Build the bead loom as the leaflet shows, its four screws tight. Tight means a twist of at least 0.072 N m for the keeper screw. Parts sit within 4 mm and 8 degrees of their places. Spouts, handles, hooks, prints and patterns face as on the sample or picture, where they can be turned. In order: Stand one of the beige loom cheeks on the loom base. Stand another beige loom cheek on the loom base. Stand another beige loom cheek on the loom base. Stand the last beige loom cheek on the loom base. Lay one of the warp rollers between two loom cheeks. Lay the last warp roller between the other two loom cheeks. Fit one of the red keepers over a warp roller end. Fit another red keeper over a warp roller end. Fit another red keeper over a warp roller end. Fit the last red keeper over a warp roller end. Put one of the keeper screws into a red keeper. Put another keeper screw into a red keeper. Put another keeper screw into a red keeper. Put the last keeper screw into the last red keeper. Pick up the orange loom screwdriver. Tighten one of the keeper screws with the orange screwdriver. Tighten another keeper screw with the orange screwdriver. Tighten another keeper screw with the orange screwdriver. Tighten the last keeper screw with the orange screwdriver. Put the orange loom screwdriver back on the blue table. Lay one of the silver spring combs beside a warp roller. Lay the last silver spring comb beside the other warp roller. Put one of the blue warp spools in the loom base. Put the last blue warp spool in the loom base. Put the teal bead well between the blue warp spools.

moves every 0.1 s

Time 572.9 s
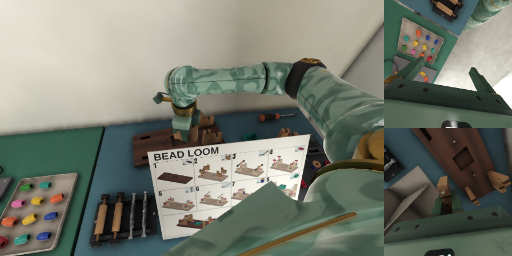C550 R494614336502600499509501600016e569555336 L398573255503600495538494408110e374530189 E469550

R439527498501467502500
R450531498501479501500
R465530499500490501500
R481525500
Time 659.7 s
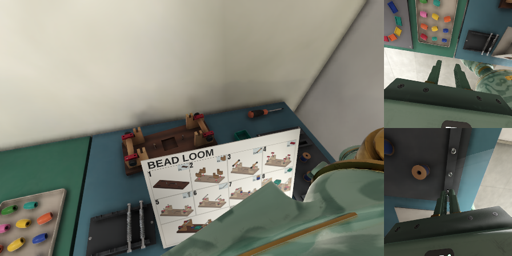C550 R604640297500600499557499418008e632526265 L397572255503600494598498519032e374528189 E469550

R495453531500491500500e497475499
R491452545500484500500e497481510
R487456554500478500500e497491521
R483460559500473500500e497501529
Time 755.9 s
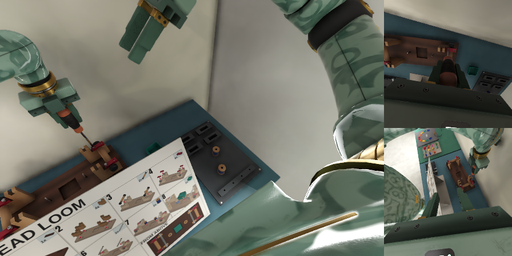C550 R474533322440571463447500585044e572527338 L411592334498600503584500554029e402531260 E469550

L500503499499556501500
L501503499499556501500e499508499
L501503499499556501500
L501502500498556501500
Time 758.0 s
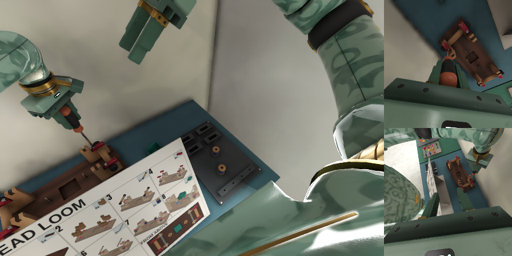C550 R474533322440571463447500585044e572527338 L411592334497600504474503403029e403543260 E469550

hold
hold
L500501500500497500500
L500499499500493500500
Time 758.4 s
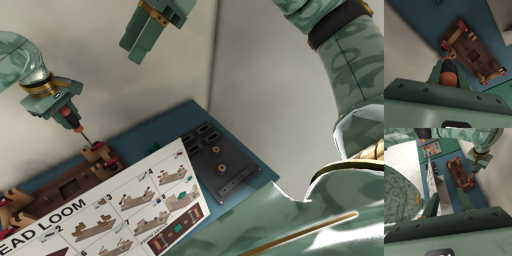C550 R474533322440571463447500585044e572527338 L411592334497600504473503404029e403543260 E469550

L501493499500491500500
L503486499500490500500
L507483499500480500500
L511484499499468500500
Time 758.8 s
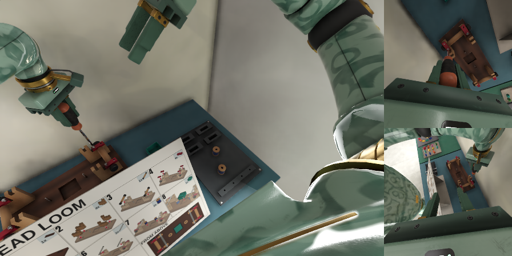C550 R474533322440571463447500585044e572527338 L413588334497600503491503400029e403540260 E469550

L514487498499458499500
L515488498500453499500
L516490498500450500500
L517491498499450500500e507480504
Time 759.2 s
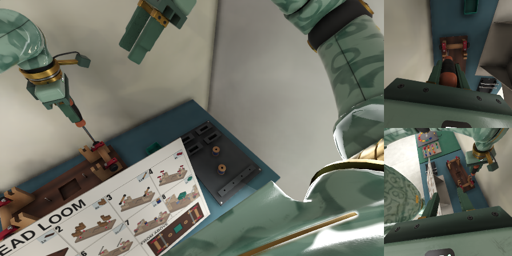C550 R474533322440571463447500585044e572527338 L418584333497600501545503411029e405534262 E469550

L518492498500450499500
L518493498500452499500
L517495497500458499500
L516497497500466500500
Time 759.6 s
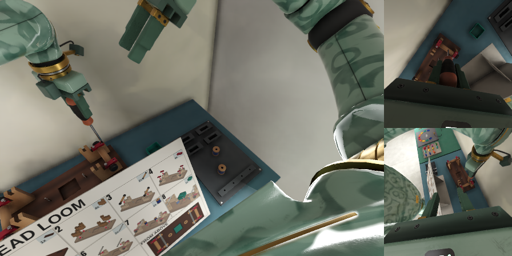C550 R474532321440571463447500585044e572527338 L426580332498600498595501467029e407527263 E469550

L514500498500478500500
L510502499500489500500
L505502499500496499500
L502500499
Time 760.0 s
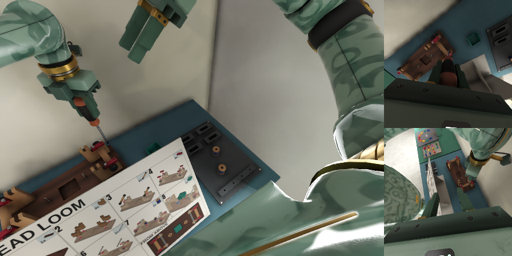C550 R474533321440571463447500585044e572527338 L430581332499600498599501488029e408525264 E469550

hold
hold
hold
hold
B500500505
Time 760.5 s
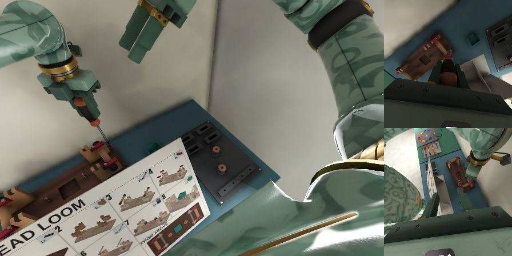C550 R474533321440571463447500585044e572527338 L431581332499600498599501488029e408525264 E469550

B500500519
B500500537
B500500552
B500500556
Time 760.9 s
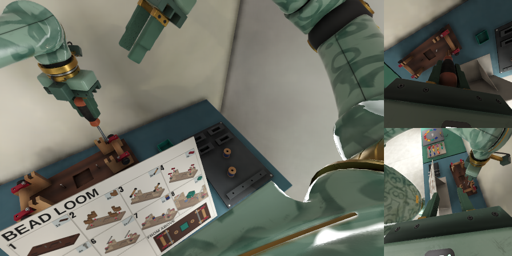C550 R474533321440571463447500585044e574527337 L431581332499600498599501488029e409525266 E469550

B500500551
B499500536
L502499500 B499500517
L502499500500500501500
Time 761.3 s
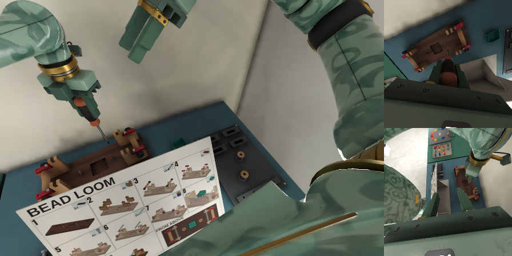C550 R474533322440571463447500585044e572527338 L431581332499600498599501488029e408525264 E469550

hold
hold
hold
hold
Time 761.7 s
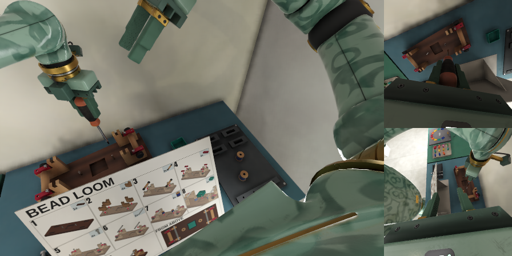C550 R474533322440571463447500585044e572527338 L431581332499600498599501488029e409525264 E469550

hold
hold
L507492499
L513487499500499500500
